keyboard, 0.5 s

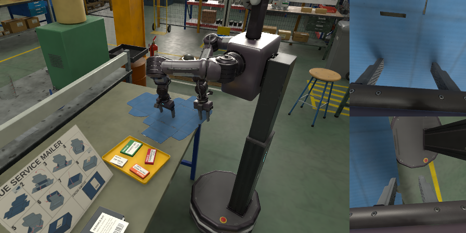R 210 842 1177, 17 98 -12, 79 -21 -58, 41. L -25 866 1265, 14 97 20, -81 0 59, 90. Base. Camera 1742, 2 58 82, 100 -3 0

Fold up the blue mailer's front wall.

R> d1 f14 x41 L> f4
